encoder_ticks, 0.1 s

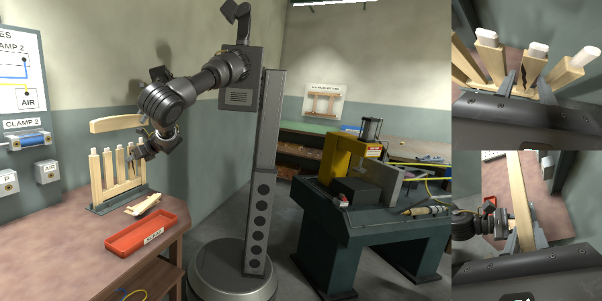R joints 70 -2 -71 96 -67 -35 -79, 482 188 338, 27 62 -73, 92 -40 0, 26. L joints 58 57 -121 120 34 -39 -118, 487 258 177, 76 -33 -56, -40 -92 0, 45. Torso joints 888. Base. Camera 21 1255 543, 6 -96 -28, -99 -8 7
2840,2021,1239,3141,1286,1651,1147,26,2710,2701,672,3412,2440,1600,705,45,888,0,0,2048

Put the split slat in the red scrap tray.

2837,2024,1240,3146,1290,1648,1145,0,2708,2702,672,3413,2442,1601,703,5,888,0,0,2048
